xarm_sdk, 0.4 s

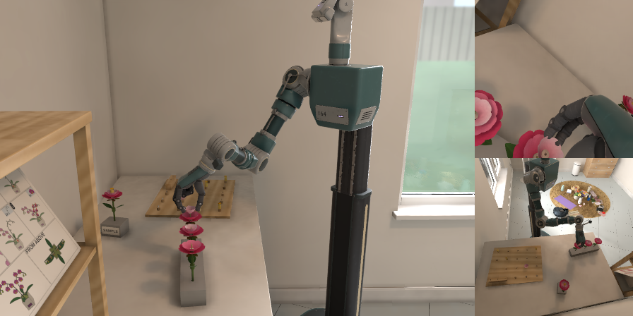R 596 -173 187, 0 0 -100, 79 -61 0, 29, tips 15 24 124, 24 68 125, 6 68 125, -10 43 57, -22 42 52. Base. Camera 1376 856 727, -67 -69 -28, -72 69 0
arm.set_servo_cartesian([595.7, -172.7, 187.0, 179.9, 0.0, 52.7])
arm.set_gripper_position(259)
arm.move_thumb(14.7, 24.0, 124.4)
arm.move_index(24.2, 68.5, 125.3)
arm.move_middle(6.4, 68.0, 125.3)
arm.move_ring(-10.4, 42.6, 56.9)
arm.move_little(-21.6, 41.9, 51.6)
base.move(0.0, 0.0, 0.0)

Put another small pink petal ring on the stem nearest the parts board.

arm.set_servo_cartesian([595.6, -172.5, 181.1, 179.9, 0.0, 52.7])
arm.set_gripper_position(123)
arm.move_thumb(15.5, 31.5, 123.3)
arm.move_index(23.1, 63.8, 124.4)
arm.move_middle(6.3, 64.3, 124.3)
arm.move_ring(-10.4, 42.5, 58.0)
arm.move_little(-21.6, 40.9, 52.5)
